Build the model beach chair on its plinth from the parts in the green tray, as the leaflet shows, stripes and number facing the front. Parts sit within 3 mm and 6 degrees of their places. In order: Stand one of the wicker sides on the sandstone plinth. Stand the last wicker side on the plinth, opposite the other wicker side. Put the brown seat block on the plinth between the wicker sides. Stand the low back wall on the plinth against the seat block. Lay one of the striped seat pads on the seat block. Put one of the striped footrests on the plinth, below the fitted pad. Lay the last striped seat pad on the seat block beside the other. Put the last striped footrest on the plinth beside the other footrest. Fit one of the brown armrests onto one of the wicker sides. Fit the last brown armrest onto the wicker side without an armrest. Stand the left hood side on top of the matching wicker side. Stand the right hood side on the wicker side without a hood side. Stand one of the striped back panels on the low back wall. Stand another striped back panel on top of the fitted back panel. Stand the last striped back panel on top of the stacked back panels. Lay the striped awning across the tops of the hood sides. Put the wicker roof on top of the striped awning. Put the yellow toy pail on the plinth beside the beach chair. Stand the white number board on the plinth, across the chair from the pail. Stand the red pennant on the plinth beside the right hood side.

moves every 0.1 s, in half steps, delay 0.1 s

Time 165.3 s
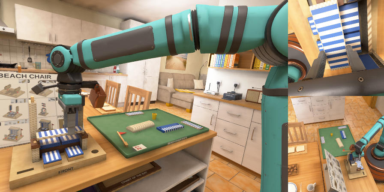C511 R443558370500600500439500579044

hold
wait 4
R504496499
hold
hold
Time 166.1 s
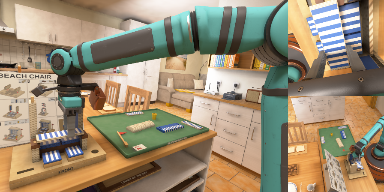C511 R443559370500600500439500579044

R504504499
R502510500
R502512500500502500500
R502508500500502500510
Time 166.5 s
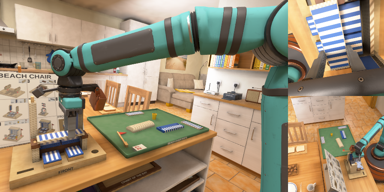C511 R443561371500600500439500579044

R502502498500500500509
R502498498500500500500
hold
R502494500
R504484499
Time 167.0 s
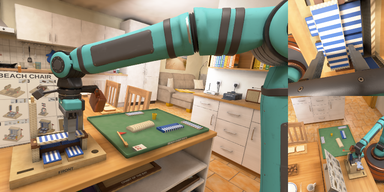C511 R443561370500600500439500579053

R504472497502500502500
R503466495507500507500
R502466491517500513500
R501474486531500525500
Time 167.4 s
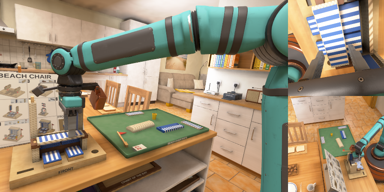C511 R443558370498600502439498579053

R502480477547500534500
R503488471559500544500
R501494471566500549487
R499498474560500546500
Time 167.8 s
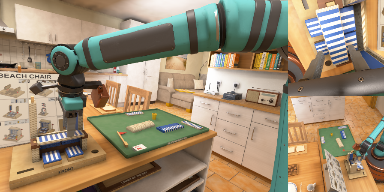C511 R443555367481594527443467575053

R496502478548498540500
R493508487531498527500
R493512497519498517500
R496510501
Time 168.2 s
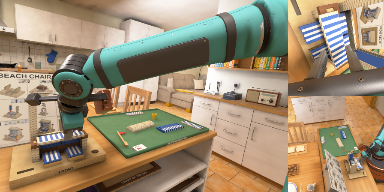C511 R442556364463579549452439563040

hold
hold
hold
R497508505
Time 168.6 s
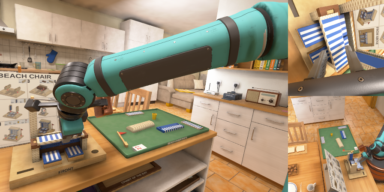C511 R442557365461577551453436561040

R492516512
R489524516
R489522516
R492514514
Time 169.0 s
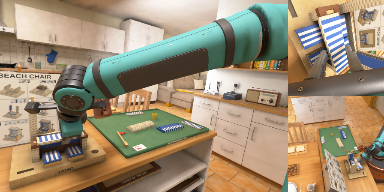C511 R440560367461577551453436561040

R496502509
R496484509
R496472509
R492466512
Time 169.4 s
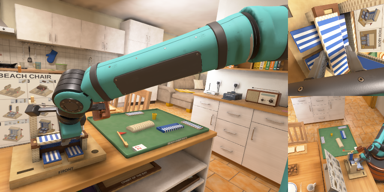C511 R439561369461577551453436561040

R492466512
R492472510
R495480507500500500460
hold
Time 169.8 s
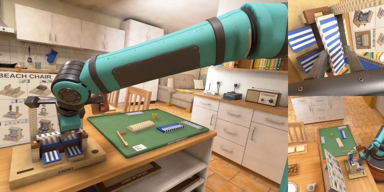C511 R437556371461577551453436561040

hold
hold
hold
hold
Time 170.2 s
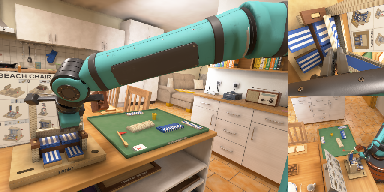C511 R437555371461577551453436561007

R504496497
R504482497
R504464497
R502430498
R502402500
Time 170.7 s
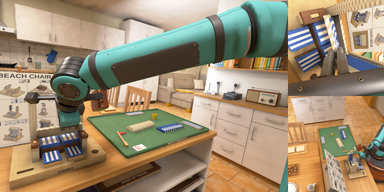C511 R437552371461577551453436561007

R502376500
R504364499502498500500
R506372499505492495500
R510386498508482488500
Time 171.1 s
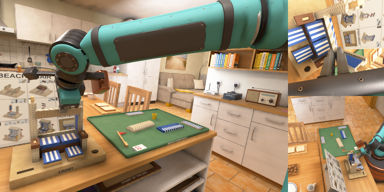C511 R437534371461577551453436561007

R514406497516462475500
R518422499521444461500
R518438499527426450500
R516452501532416443500
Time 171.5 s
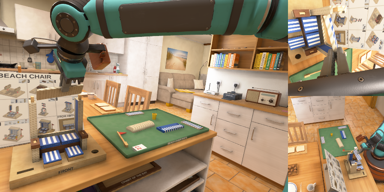C511 R439519371462578549432440543007

R513464502532410441500
R509472504532408441500
R505480505532406443500
R501484506530406443500
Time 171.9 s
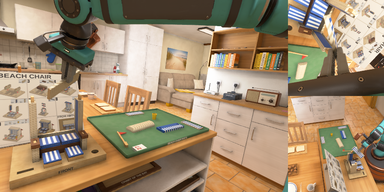C511 R441513371465582545407465492007

R498488509530404445500
R492492510528402446500
R488496510526402446500
R486498511527400448500
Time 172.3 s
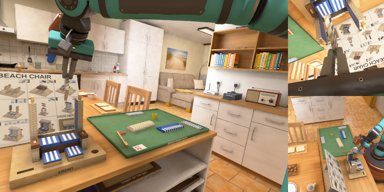C511 R440512373468586541420499441007

R482500514525400450500
R478502514523398451500
R473506517523398451500
R468508516522398453500
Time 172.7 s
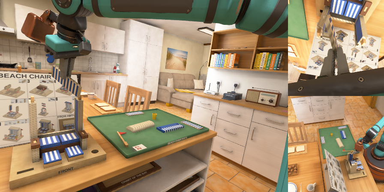C511 R436512375472589536467527409007

R465512519520400455500
R465514517519406460500
R465518517516416464500
R470520514513430471500
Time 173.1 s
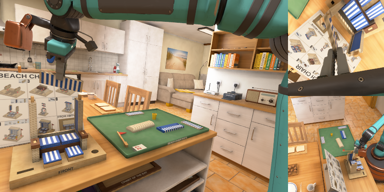C511 R430515378475591532526538411007

R476526511508450480500
R485532507506468487500
R493534503503482493500
R498532500
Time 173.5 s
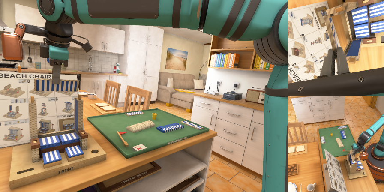C511 R426520380477593530554538425007

R502520500
R504510497
hold
hold
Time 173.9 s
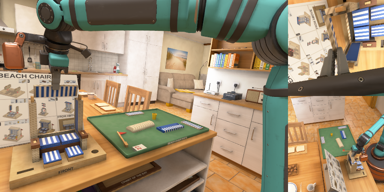C511 R426523381477593529556537426007

hold
hold
R502488498504502497500
R504480497505502495500
R503484495507504493500
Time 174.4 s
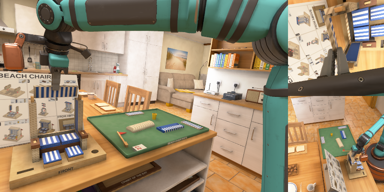C511 R426523380478593530556537426007

R503494495505504493500
hold
R504500497504502497500
hold
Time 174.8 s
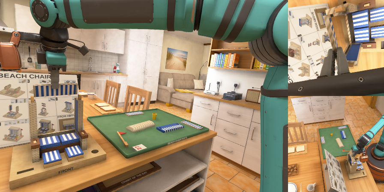C511 R426522380482593533556537426007

R504498497
hold
hold
R502500500
R502504500498498502500
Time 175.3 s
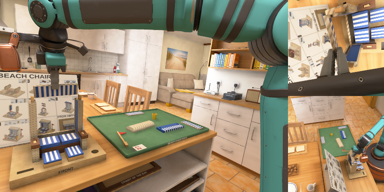C511 R426522380482592534556538426007

R502508500496498503500
R502508498
R502508498498500502500
R502506498
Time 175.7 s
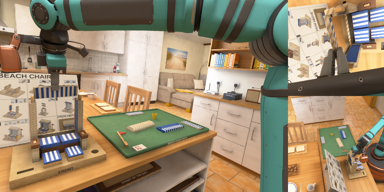C511 R426524380481593532556537426007

R504506497
R504504499
R504504499
R502504500
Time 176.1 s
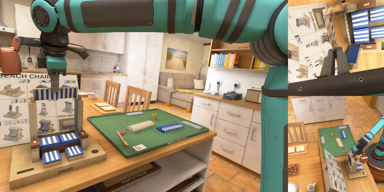C511 R426525380481593533556538426007

R502504498
R502504498
R502506498
R502496500500500500500
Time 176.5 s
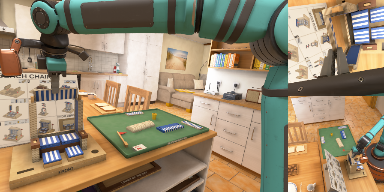C511 R426526380481592533556538426007

R502496498
hold
hold
hold
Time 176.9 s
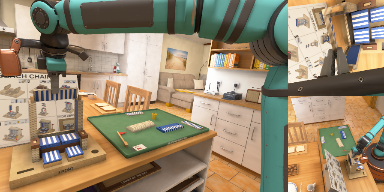C511 R426526380481592533556538426007

hold
R506496497
R505496495498500498500
R504496497486500490500
R498496502474500482500
R494500509465500474500
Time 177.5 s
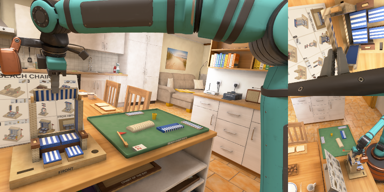C511 R426526380484595528557531424007

R492502512462500473500
R492506510465500474500
R494510509470500479500
R495514507479500486500
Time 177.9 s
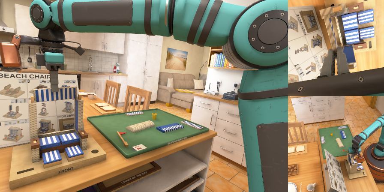C511 R425526382499600509560508420007

R499514504486498490500
hold
hold
hold
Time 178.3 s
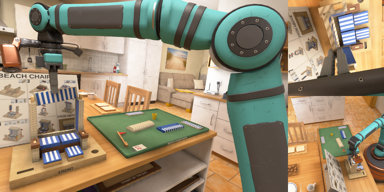C511 R425528382504600503561500420007

hold
R502496498
R502488498500500500500
R502474498
R504460499
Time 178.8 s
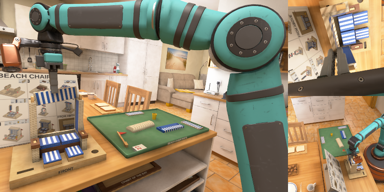C511 R424527382504600503561500420007

R504454499
R504456499
R502466498
R502476498
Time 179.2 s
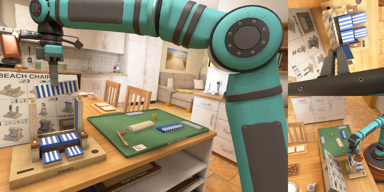C511 R425520382504600503561500420007

R502484498
hold
hold
hold
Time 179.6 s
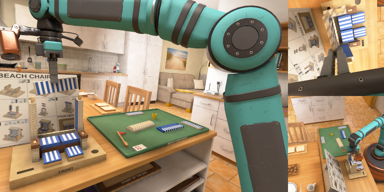C511 R424519382504600503561500420007

hold
R504484497
R504472497500504500500
R505462495505518503500
R509462494507536507500
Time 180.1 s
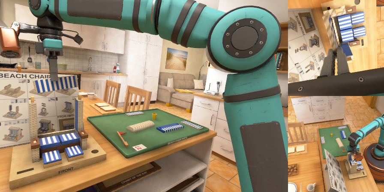C511 R424516382504600503558500419007

R512466490514560512500
R516470487517580515500
R517474483518594521500
R519478482519602525500
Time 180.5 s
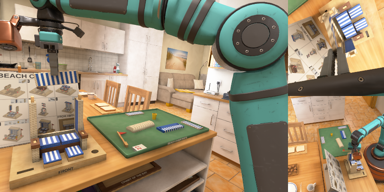C511 R426511381500599511522511403007

R521480482518606529500
R521484482517608534500
R521488482513608536500
R521492482512608541500
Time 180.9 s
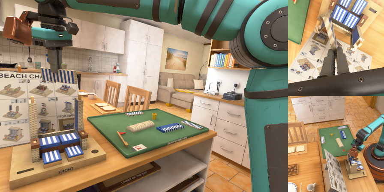C511 R429509378493597522462518409007

R521494480510606543500
R521496480509604545500
R521498482507604548500
R521500482504602552500
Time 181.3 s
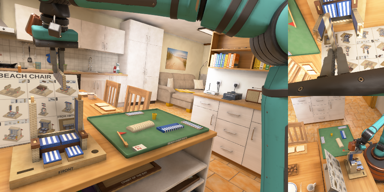C511 R432509375486593533415506448007

R521504482502602555500
R523508481501600557500
R521514480499598559500
R521520480498596564500
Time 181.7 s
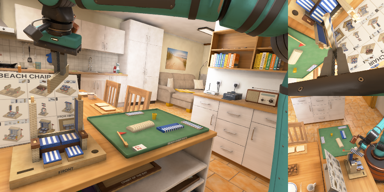C511 R435510372479587544403476501007

R521528480496592566500
R521536480494588566500
R519550482491578563500
R517566484492566554500
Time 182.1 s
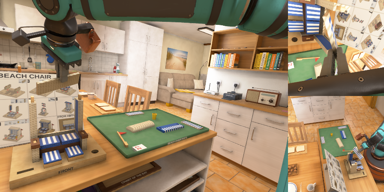C511 R438516370473580554430445546007

R514586489493548540500
R509602492496530523500
R505618495498514511500
R504628497
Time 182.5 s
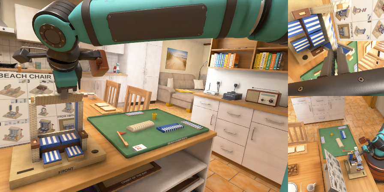C511 R439532368471576558452436560007

R504622497
R504604497
R504576497
R504550497
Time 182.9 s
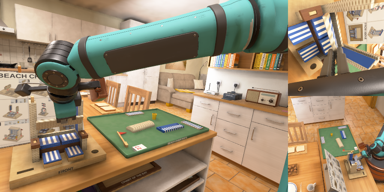C511 R439550368471576558453436561007

R504528499
R502512500500500502527
hold
R502500498
